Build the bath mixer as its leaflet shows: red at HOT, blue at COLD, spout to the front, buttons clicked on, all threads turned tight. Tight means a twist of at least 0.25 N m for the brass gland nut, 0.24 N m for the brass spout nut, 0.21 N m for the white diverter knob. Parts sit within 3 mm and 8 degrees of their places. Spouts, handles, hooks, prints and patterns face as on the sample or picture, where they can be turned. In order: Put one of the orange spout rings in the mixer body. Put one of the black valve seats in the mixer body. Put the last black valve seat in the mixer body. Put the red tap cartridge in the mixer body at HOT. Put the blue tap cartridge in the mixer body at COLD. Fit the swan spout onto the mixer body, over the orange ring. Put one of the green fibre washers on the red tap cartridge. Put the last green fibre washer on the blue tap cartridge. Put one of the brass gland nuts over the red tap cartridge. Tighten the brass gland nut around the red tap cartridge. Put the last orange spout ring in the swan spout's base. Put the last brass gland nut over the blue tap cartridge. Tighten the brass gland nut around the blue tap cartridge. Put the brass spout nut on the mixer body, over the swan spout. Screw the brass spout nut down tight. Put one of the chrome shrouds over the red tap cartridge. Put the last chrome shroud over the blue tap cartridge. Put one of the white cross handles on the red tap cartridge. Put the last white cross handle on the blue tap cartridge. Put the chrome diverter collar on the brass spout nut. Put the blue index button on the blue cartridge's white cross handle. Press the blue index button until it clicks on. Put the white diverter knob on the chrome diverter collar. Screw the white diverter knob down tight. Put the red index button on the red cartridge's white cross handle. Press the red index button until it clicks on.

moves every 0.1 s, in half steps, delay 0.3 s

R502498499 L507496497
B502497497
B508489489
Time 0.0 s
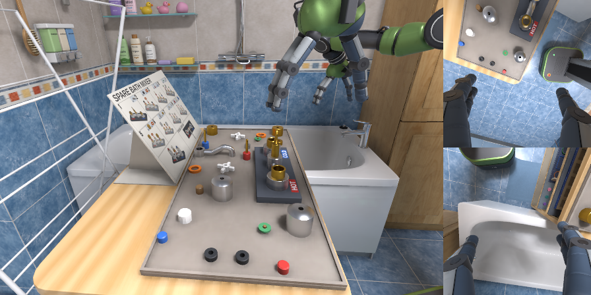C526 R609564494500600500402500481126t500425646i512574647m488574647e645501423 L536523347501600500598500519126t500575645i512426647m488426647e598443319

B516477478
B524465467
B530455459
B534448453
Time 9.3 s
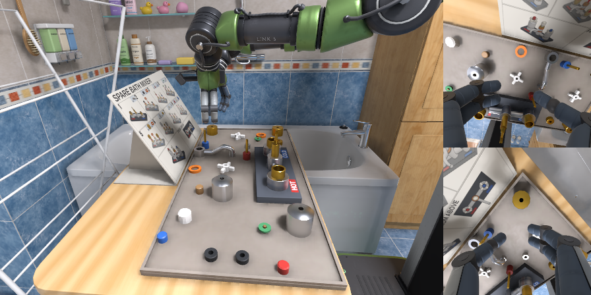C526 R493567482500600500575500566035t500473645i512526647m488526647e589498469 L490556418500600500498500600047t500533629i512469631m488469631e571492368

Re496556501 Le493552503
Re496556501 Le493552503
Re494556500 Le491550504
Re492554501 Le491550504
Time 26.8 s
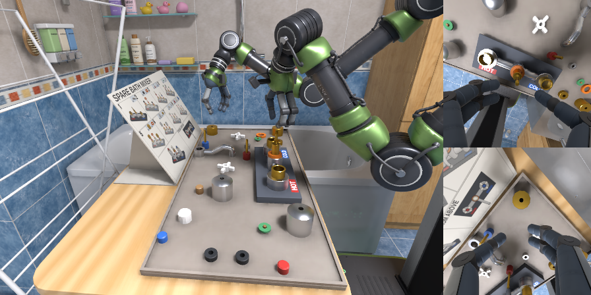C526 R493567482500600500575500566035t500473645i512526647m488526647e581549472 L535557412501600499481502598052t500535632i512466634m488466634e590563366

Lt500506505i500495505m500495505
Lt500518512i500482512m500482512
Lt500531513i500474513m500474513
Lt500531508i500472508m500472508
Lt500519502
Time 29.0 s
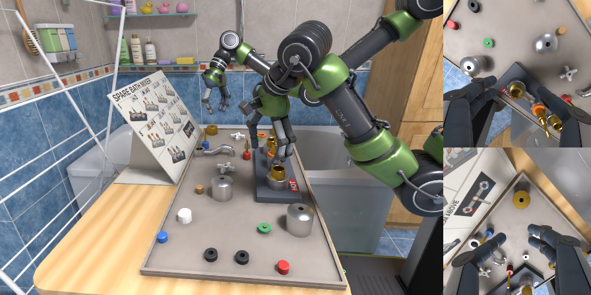C526 R493567482500600500575500566035t500473645i512526647m488526647e581549472 L521564375499600501443499582059t500538645i512462647m488462647e594568349

L446562354498454501500t500495499i500504499m500504499
L453566372499456503500t500499500i500501500m500501500
L462568397499462503500t500496500i500504500m500504500
L476562432499474503500t500501500i500501500m500501500
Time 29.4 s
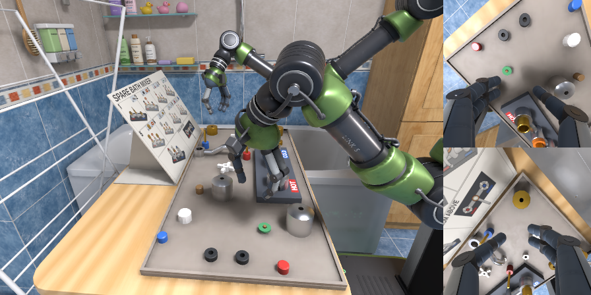C526 R493567482500600500575500566035t500473645i512526647m488526647e581549472 L512572353501600501425500566050t500534645i512466647m488466647e594568342

L486550463t500501500
L494532485
L500518494
hold
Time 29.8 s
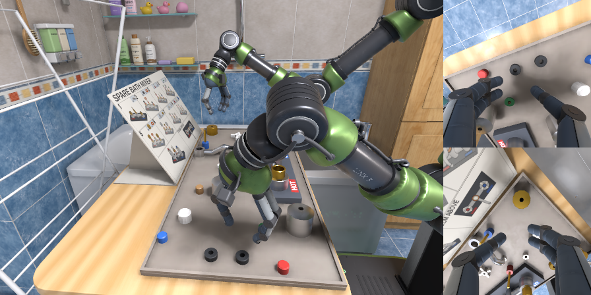C526 R493567482500600500575500566035t500473645i512526647m488526647e581549472 L506582337500600501414500550045t500531645i512469646m488469646e596569338

hold
hold
L500498500500498500500
hold
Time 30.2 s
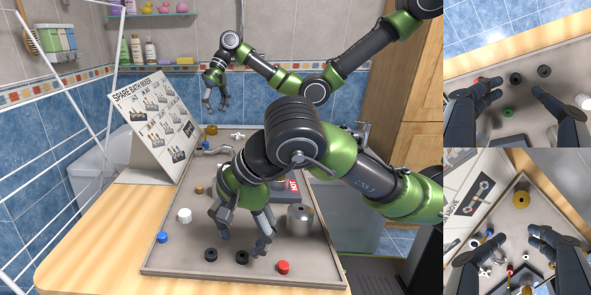C526 R493567482500600500575500566035t500473645i512526647m488526647e581549472 L505586336500600501413500549047t500532645i512469646m488469646e597569338

hold
L503498501
hold
L503500501t500496500i500504500m500504500
L501510497498492501500
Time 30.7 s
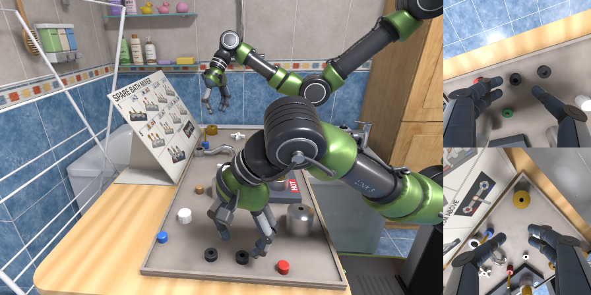C526 R493567482500600500575500566035t500473645i512526647m488526647e581549472 L505586336500600501412500548047t500532645i512469646m488469646e597569338

L499522496498482501500t500495500i500504500m500504500
L499534496498482501500t500496500i500504500m500504500
L501538497t500496500i500504500m500504500
L502534499t500496500i500504500m500504500
L502524499t500496500i500504500m500504500
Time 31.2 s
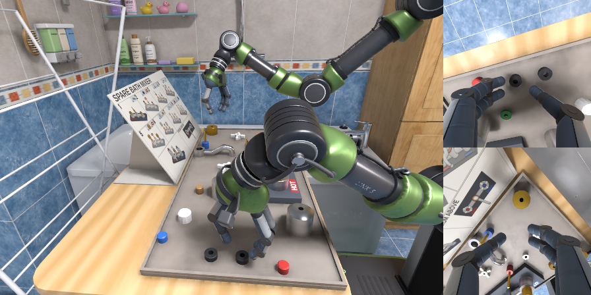C526 R493567482500600500575500566035t500473645i512526647m488526647e581549472 L505588336500600500410500543037t500527645i512473646m488473646e598570339

L502514499t500496500i500504500m500504500
Lt500496500i500504500m500504500
Lt500496500i500504500m500504500
Lt500496500i500504500m500504500
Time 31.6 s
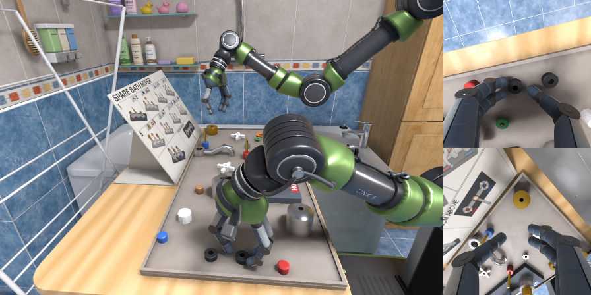C526 R493567482500600500575500566035t500473645i512526647m488526647e581549472 L505593335500600500409500541027t500522645i512478646m488478646e600570339

Lt500496500i500504500m500504500
Lt500498500i500504500m500504500
Li500501500m500501500
Lt500496498i500502499m500502499
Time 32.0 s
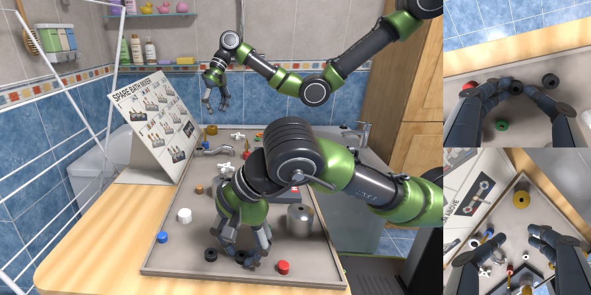C526 R493567482500600500575500566035t500473645i512526647m488526647e581549472 L505593335500600500409500541019t500518645i512482646m488482647e600570339

Lt500492497i500505498m500505498
Lt500492497m500506498
Li500506498
Lm500506498
hold
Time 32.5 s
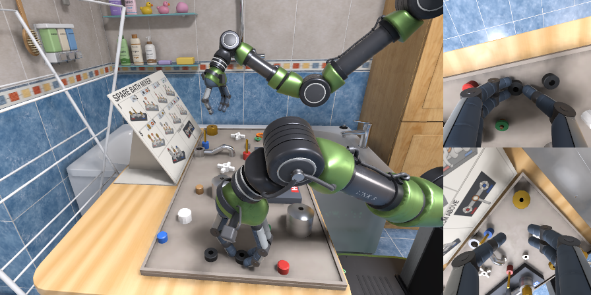C526 R493567482500600500575500566035t500473645i512526647m488526647e581549472 L505593335500600500409500541017t500517645i512483646m488483646e600570339

hold
L503498501
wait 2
L505474509500504500500
L512450521500508500500
L526428550500518500500
L542420580500528500500
L558420611500536500500
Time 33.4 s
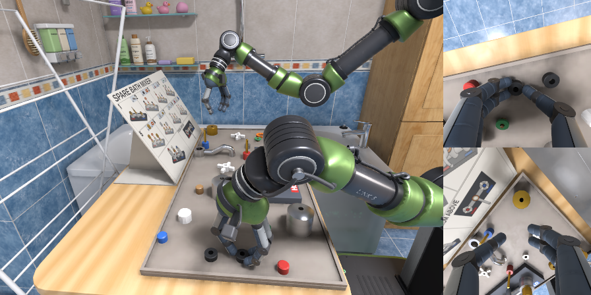C526 R493567482500600500575500566035t500473645i512526647m488526647e581549472 L505591336500600500409500542017t500517645i512483646m488483646e600570340

L569426630500542500500
L576434642500544500500
L580440647502544499500
L581448649501544497500
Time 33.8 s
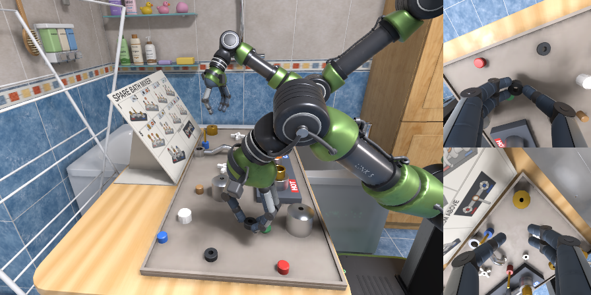C526 R493567482500600500575500566035t500473645i512526647m488526647e581549472 L512579350499600499417500556017t500517645i512483646m488483646e600570343

L581454649501544497500
L574464637501544497500
L565476619502540499500
L546492587502530499500
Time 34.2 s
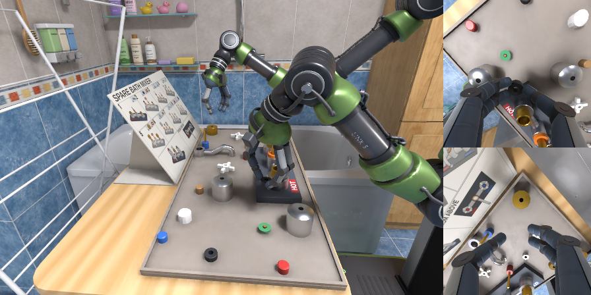C526 R493567482500600500575500566035t500473645i512526647m488526647e581549472 L524571373499600499432500574017t500517645i512483646m488483646e601571349

L530508555502520499500
L517512528
hold
hold
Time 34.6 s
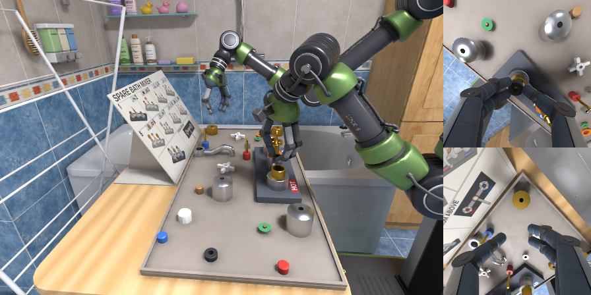C526 R493567482500600500575500566035t500473645i512526647m488526647e581549472 L532568388500600500447500585017t500517645i512483646m488483646e602571353

hold
hold
hold
hold
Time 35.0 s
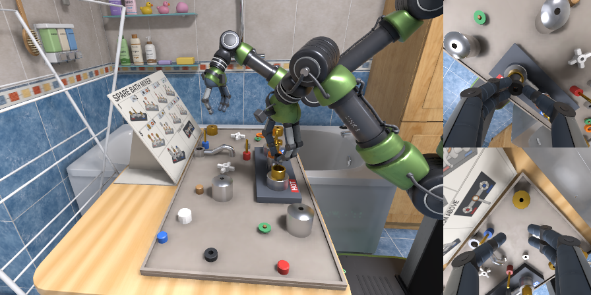C526 R493567482500600500575500566035t500473645i512526647m488526647e581549472 L533570390500600500448500586017t500517645i512483646m488483646e603571353

L501504497
L500510496
L500516496
L500518496
L501518497
L501518497
L501520497
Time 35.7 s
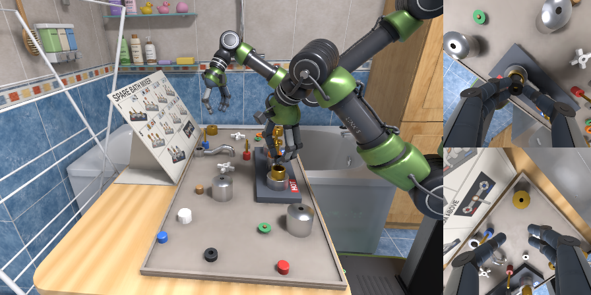C526 R493567482500600500575500566035t500473645i512526647m488526647e581549472 L533571389500600500448500586017t500517645i512483646m488483646e604571353

L503522497
L502518499
hold
L502504499
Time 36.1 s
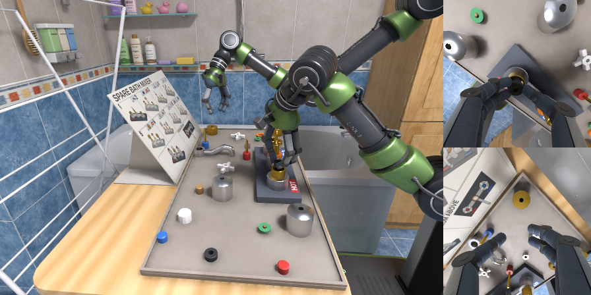C526 R493567482500600500575500566035t500473645i512526647m488526647e581549472 L532574389500600500448500586017t500517645i512483646m488483646e606572352

L502504499
hold
hold
L502502499t500497499i500503499m500503499
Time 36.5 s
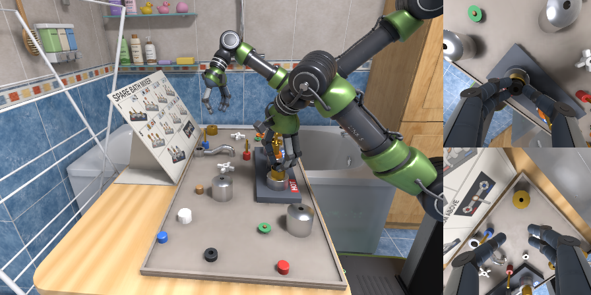C526 R493567482500600500575500566035t500473645i512526647m488526647e581549472 L533576389500600500448500586017t500517645i512483646m488483646e607572352

L502500499t500499500i500500501m500500501
Lt500501500i500498500m500498500
L502498499t500502500i500497500m500497500
L502492499t500503500i500495500m500495500
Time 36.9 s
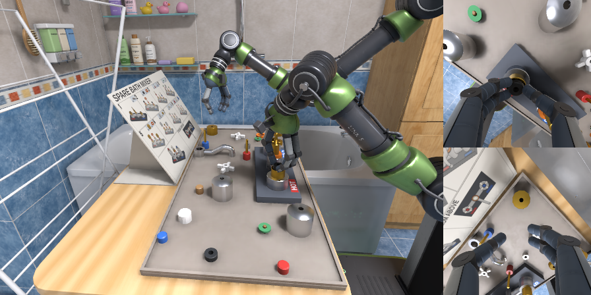C526 R493567482500600500575500566035t500473645i512526647m488526647e581549472 L533576389500600500448500586017t500518645i512483646m488483646e607572352

L503484497
L502478499t500502499
L502478499t500502500
L502484499t500502500i500499500m500499500
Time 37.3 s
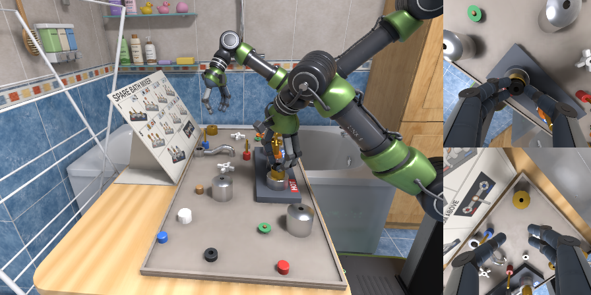C526 R493567482500600500575500566035t500473645i512526647m488526647e581549472 L532575389500600500448500586024t500521645i512480646m488480646e606572352

L502490499t500502501
hold
hold
Lm500499501
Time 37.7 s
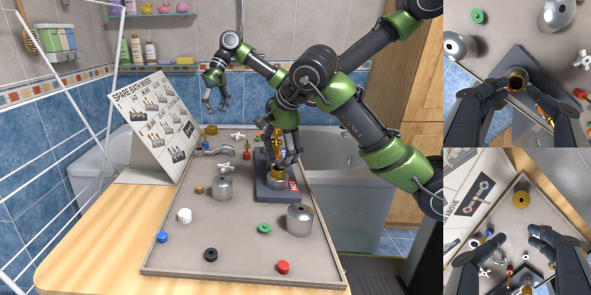C526 R493567482500600500575500566035t500473645i512526647m488526647e581549472 L532573389500600500448500586028t500523645i512478646m488478646e605572353

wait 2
L502494499t500508500i500491501m500492500
L500486496
L490476485500494500500
L474468467500486500500i500497500
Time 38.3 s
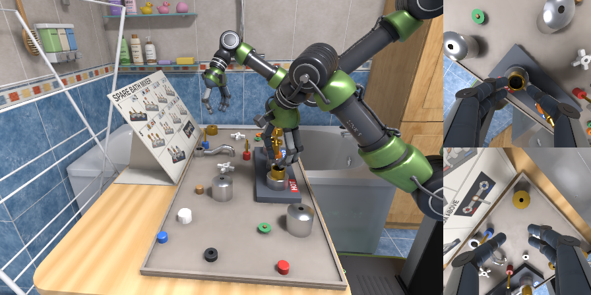C526 R493567482500600500575500566035t500473645i512526647m488526647e581549472 L532572389500600500448500586033t500526646i512476646m488475647e605571353

L448474437500474500500
L425488405500462500500
L404504378500454500500
L392514364498450501500
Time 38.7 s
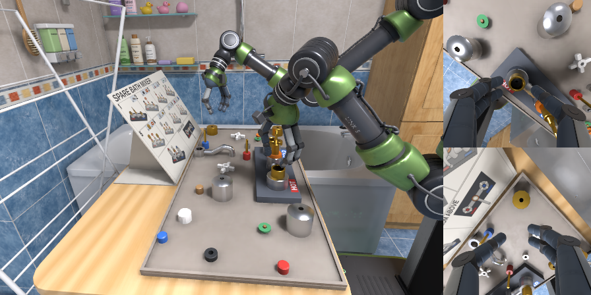C526 R493567482500600500575500566035t500473645i512526647m488526647e581549472 L529568386500600500444500583046t500532646i512469647m488469647e601570353

L385520358498450501500
L385526356498450501500
L384534354499448503500
L388544359499450503500
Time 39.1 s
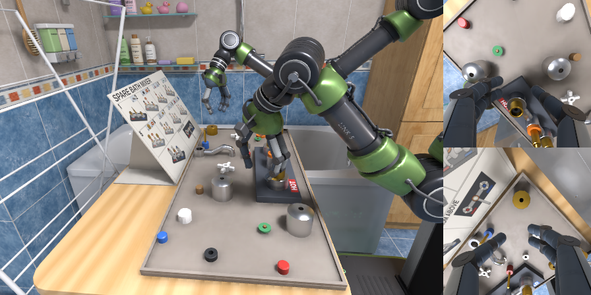C526 R493567482500600500575500566035t500473645i512526647m488526647e581549472 L514570367501600500425500567046t500532646i512469647m488469647e594568348

L401552375499452503500
L420558398499458503500
L447558430499470503500
L470552460
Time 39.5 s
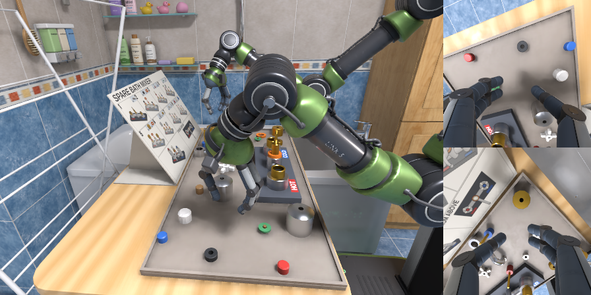C526 R493567482500600500575500566035t500473645i512526647m488526647e581549472 L497576346501600500411501545046t500532646i512469647m488469647e586564342

L487536483
hold
hold
hold
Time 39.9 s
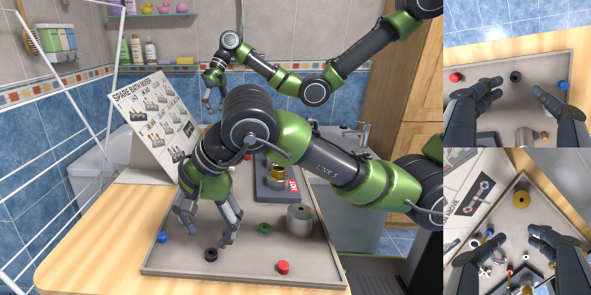C526 R493567482500600500575500566035t500473645i512526647m488526647e581549472 L490584337500600500406500533046t500532646i512469647m488469647e585563339

hold
hold
L506512500t500495500i500505500m500505500
L508526499i500506500
L508538499500498500500t500494500i500506500m500505500
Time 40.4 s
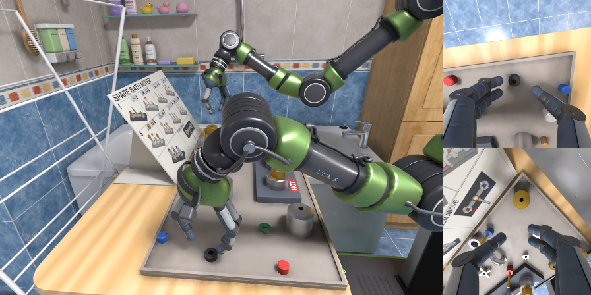C526 R493567482500600500575500566035t500473645i512526647m488526647e581549472 L489585337500600500406500533046t500532646i512469647m488469647e585564339

L506542498t500494500i500506500m500505500
L502536499t500494500i500506500m500505500
L502526499t500494500i500506500m500505500
L502516499t500494500i500506500m500505500
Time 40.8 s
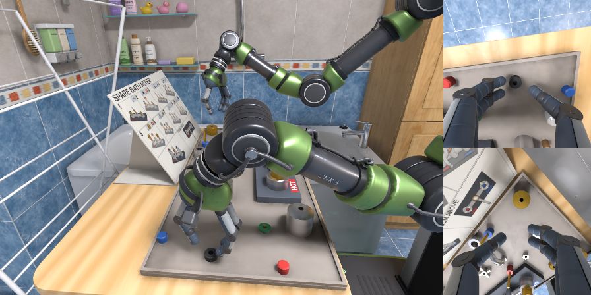C526 R493567482500600500575500566035t500473645i512526647m488526647e581549472 L490589337500600500405500533035t500526646i512475647m488474647e587565339

Lt500494500i500506500m500505500
Lt500494500i500506500m500505500
Lt500499500i500501500m500501500
Lt500496498i500503498m500503498
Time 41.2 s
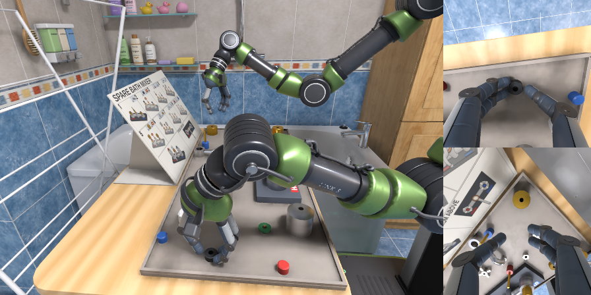C526 R493567482500600500575500566035t500473645i512526647m488526647e581549472 L490593337500600500405500532021t500519646i512482647m488480647e589565339

Lt500493497i500505498m500505498
Lt500491496i500507497m500507497
Lm500507498
hold
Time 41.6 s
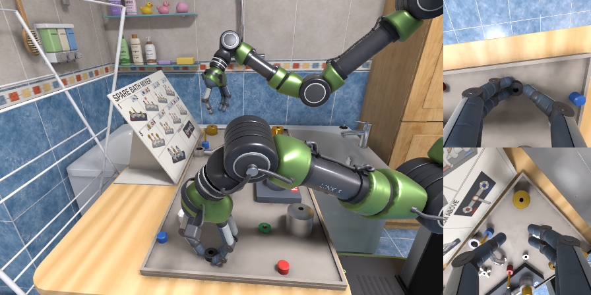C526 R493567482500600500575500566035t500473645i512526647m488526647e581549472 L490593337500600500405500532018t500517646i512483647m488481647e589565339

hold
L503472501
L505444507500502500500
L510406522500510500500
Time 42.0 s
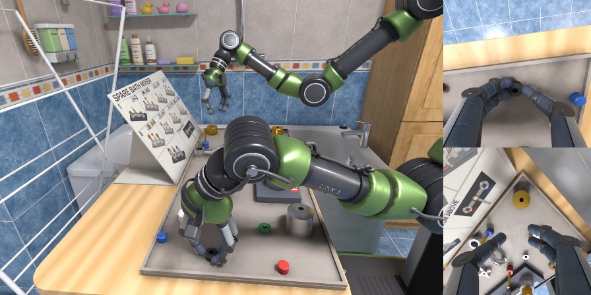C526 R493567482500600500575500566035t500473645i512526647m488526647e581549472 L490593337500600500405500532016t500516645i512484646m488481646e589565339

L520382540500520500500
L534374566500530500500
L546376592500538500500
L559390614499544498500
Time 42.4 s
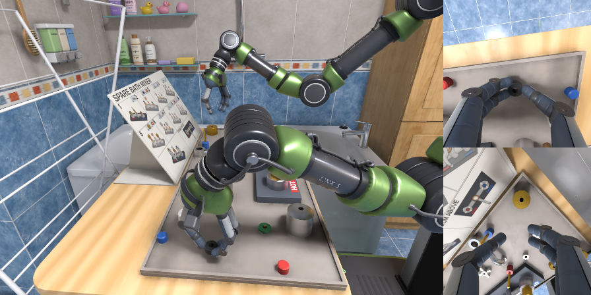C526 R493567482500600500575500566035t500473645i512526647m488526647e581549472 L491585338500600500406500534016t500516645i512484646m488481646e586564340

L565404629499546498500
L571420640499548498500
L574434647500550500500
L577446650501550502500
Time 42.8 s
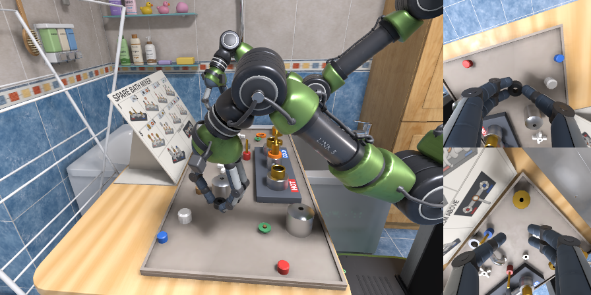C526 R493567482500600500575500566035t500473645i512526647m488526647e581549472 L497567352499600500414500551016t500516645i512484646m488481646e582562344

L578456654501552504500
L578464654504552505500
L579472656504552505500
L579482656504552505500
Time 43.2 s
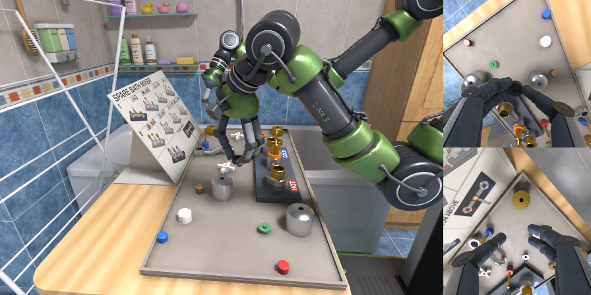C526 R493567482500600500575500566035t500473645i512526647m488526647e581549472 L508557374499600499430500571016t500516645i512484646m488481646e582562353

L581490655503552503500
L579500656500552500500
L579510656499554496500
L576530653498554494500
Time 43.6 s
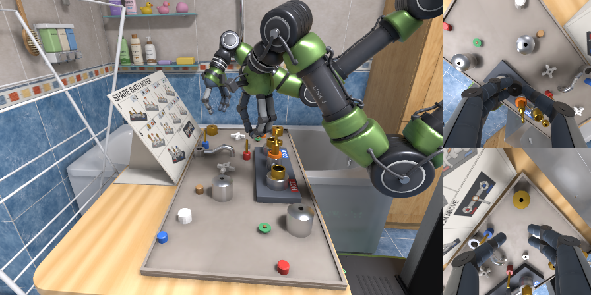C526 R493567482500600500575500566035t500473645i512526647m488526647e581549472 L519553398496600501452497588016t500516645i512484646m488481646e585562362

L572548644497554493500
L560570616497546493500
L545582583499536496500
L529578549499522498500
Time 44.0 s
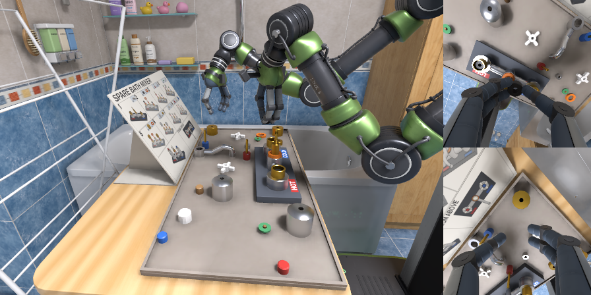C526 R493567482500600500575500566035t500473645i512526647m488526647e581549472 L531555421498600501478499598016t500516645i512484646m488481646e588561372

L515562522
L507538506
L503520501
hold
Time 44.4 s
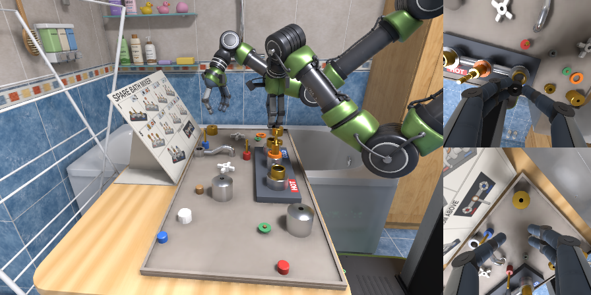C526 R493567482500600500575500566035t500473645i512526647m488526647e581549472 L537567435500600499497501600016t500516645i512484646m488481646e593562374

hold
hold
hold
hold
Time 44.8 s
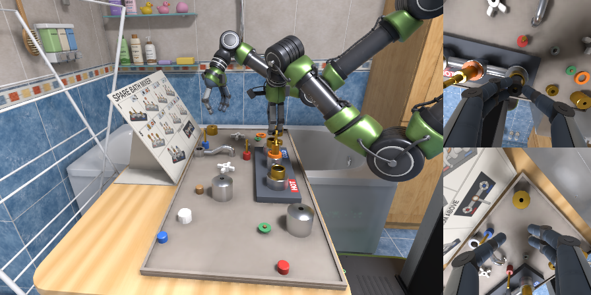C526 R493567482500600500575500566035t500473645i512526647m488526647e581549472 L538571435500600499498501600016t500516645i512484646m488481646e594563373

hold
hold
L502498495
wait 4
L502504499
L502508499
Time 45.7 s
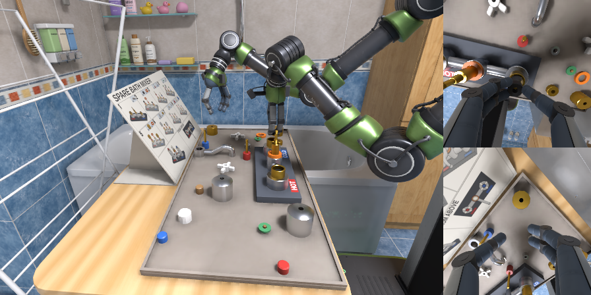C526 R493567482500600500575500566035t500473645i512526647m488526647e581549472 L538570435500600499498501600016t500516645i512484646m488481646e594563373

L502514499
L502516499
L502516499
L501516497
L501518497
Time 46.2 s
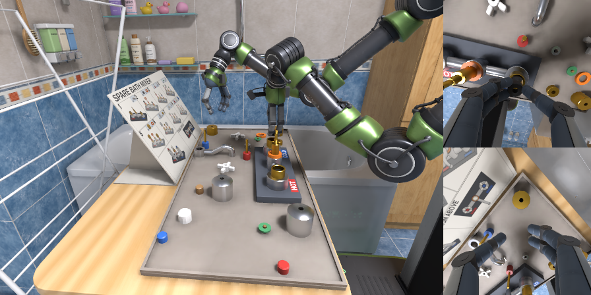C526 R493567482500600500575500566035t500473645i512526647m488526647e581549472 L538572435500600499498501600016t500516645i512484646m488481646e595563373

L501522497
Lt500493498i500507498m500508498
hold
L502506499
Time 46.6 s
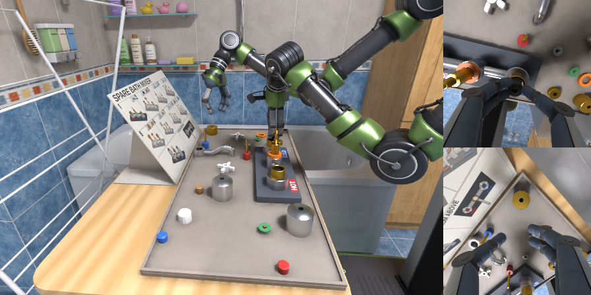C526 R493567482500600500575500566035t500473645i512526647m488526647e581549472 L538575435500600499498501600016t500516645i512484646m488481646e596564372

hold
hold
L502502499t500494498i500504499m500506498
L502500499t500498500i500502500m500502500
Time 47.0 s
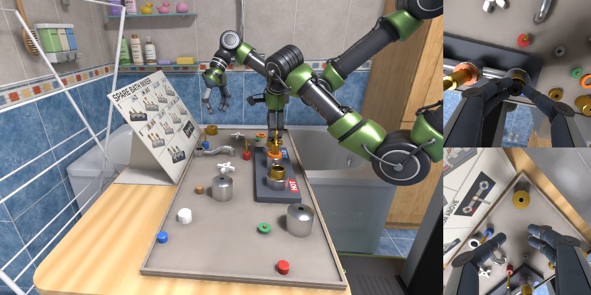C526 R493567482500600500575500566035t500473645i512526647m488526647e581549472 L538576435500600499498501600016t500517645i512485646m488482646e596564372

Lt500501500i500499500m500499500
Lt500502500i500498500m500498500
Lt500503500i500496500m500496500
L501498497t500504500i500495501m500495500
L501490497t500506500i500492501m500495500
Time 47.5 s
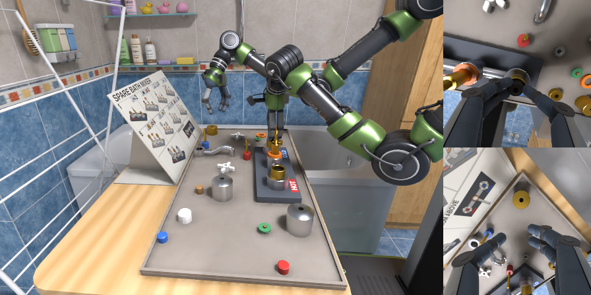C526 R493567482500600500575500566035t500473645i512526647m488526647e581549472 L538576435500600499498501600019t500518646i512484646m488481647e596564372

L501484497i500491501m500498500
L502478499i500494500
L502478499i500498500
L504482499i500501500
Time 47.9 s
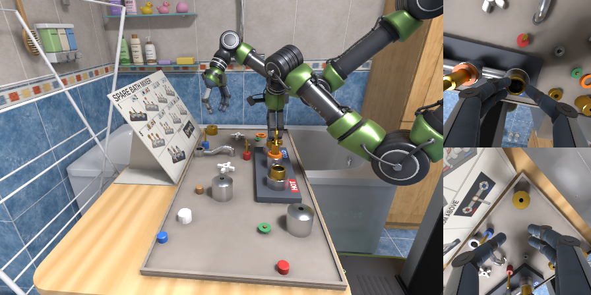C526 R493567482500600500575500566035t500473645i512526647m488526647e581549472 L538575435500600499498501600030t500524646i512478646m488476647e596564372

Li500501500
hold
L501498497
hold
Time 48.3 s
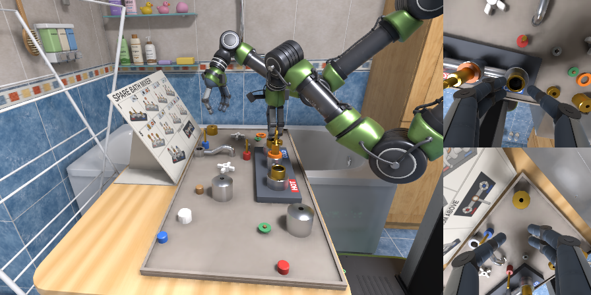C526 R493567482500600500575500566035t500473645i512526647m488526647e581549472 L538573435500600499498501600033t500525646i512475646m488476647e595564373

hold
L501492497t500508500i500492500m500492500
L501486497500502500500t500511500i500490500m500490500
L493472498500506500500m500491500
L478462500500514500500
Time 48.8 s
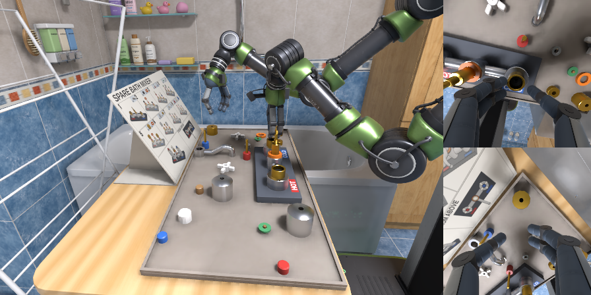C526 R493567482500600500575500566035t500473645i512526647m488526647e581549472 L538572435500600499498501600036t500527646i512474646m488474647e595563373

L443468503502530499500
L414482505502544499500
L399504505502550499500
L405518504503548501500
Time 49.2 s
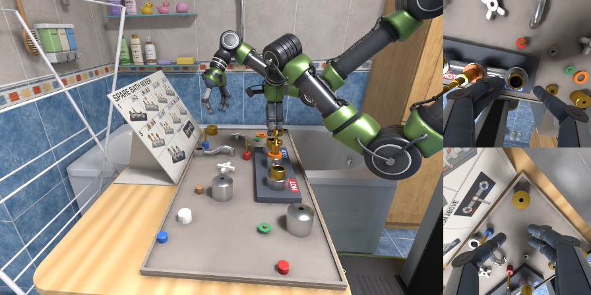C526 R493567482500600500575500566035t500473645i512526647m488526647e581549472 L535568435500600499504501600053t500536646i512466646m488466647e591561375

L432528502503536501500
L460530502501522502500
L483524500
hold
